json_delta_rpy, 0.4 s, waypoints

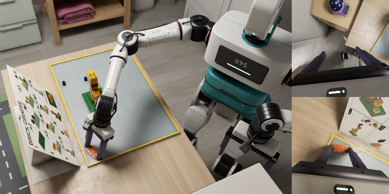R 637 -346 21, 30 -5 -95, -19 -98 -1, 70. L 475 180 285, 0 0 -100, 0 -100 0, 128. Base. Camera 1082 162 1193, -54 -33 -77, -58 81 6

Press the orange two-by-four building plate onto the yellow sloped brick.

{"right": {"position": {"x": -0.1, "y": 0.0, "z": 0.2}, "grip": 0.40}, "left": {"position": {"x": 0.0, "y": -0.1, "z": 0.0}}}
